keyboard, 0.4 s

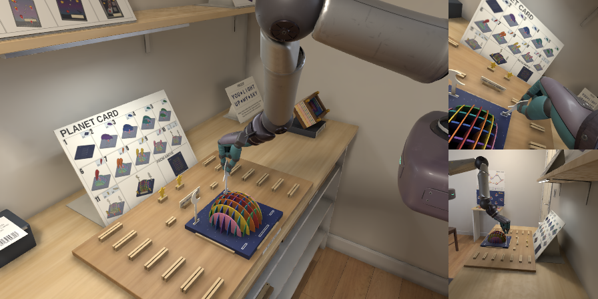R 15 498 812, -11 99 8, -76 -13 64, 0, tips 15 41 125, 16 54 126, 7 44 64, -10 42 58, -22 41 52. Base. Camera 632, 1 48 88, 100 -1 0

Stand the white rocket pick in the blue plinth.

> a1 f6 w1
